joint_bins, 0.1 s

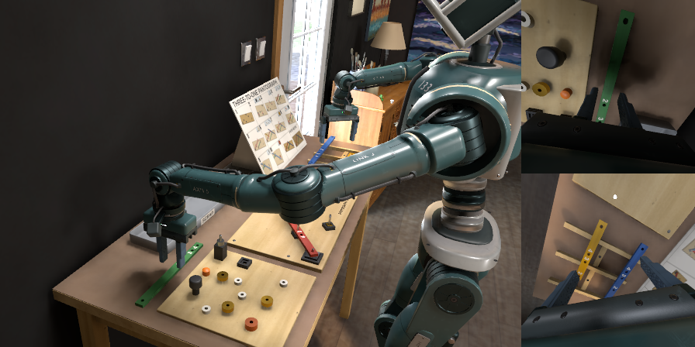R joints 78 80 -89 110 -96 80 -100, 389 -399 104, 1 0 -100, 76 65 0, 110. L joints 67 40 -72 51 75 -81 -81, 578 382 32, 0 0 -100, 100 -1 0, 36. Torso joints 493. Base. Camera 102 1058 642, 33 -84 -43, -92 -39 4

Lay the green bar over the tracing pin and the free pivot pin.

128 128 128 128 128 128 128 255 126 126 128 125 128 130 127 84 128 128 128 128
